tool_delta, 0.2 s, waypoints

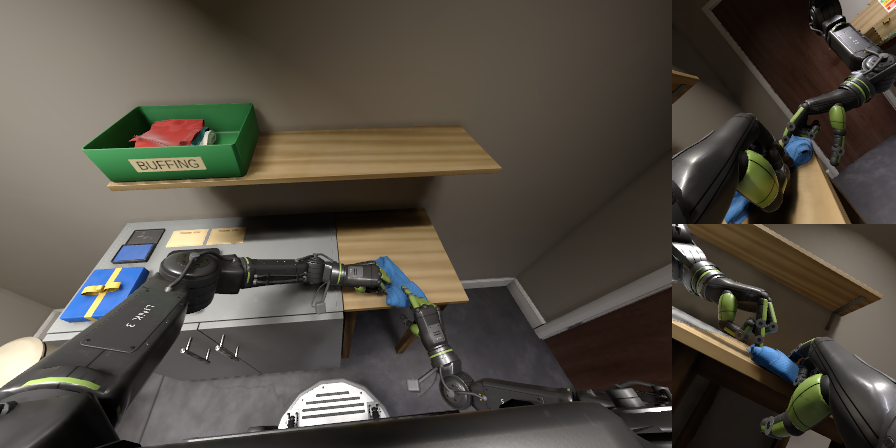R 202 653 267, -29 57 77, -5 -81 58, 55, tips 15 -1 124, 15 95 125, 6 43 74, -10 41 66, -22 39 59. L 141 620 291, 66 75 -3, -75 66 5, 0, tips 21 -44 80, 17 -48 125, 6 -43 74, -10 -40 66, -22 -38 60. Base. Camera 1441, 0 74 67, 100 0 0

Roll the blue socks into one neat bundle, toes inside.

R500500500500500500499t500500500i501499501m499500501l500500500 L500500500t500499501i500500500m500500500r500500500l500500500 B500500500
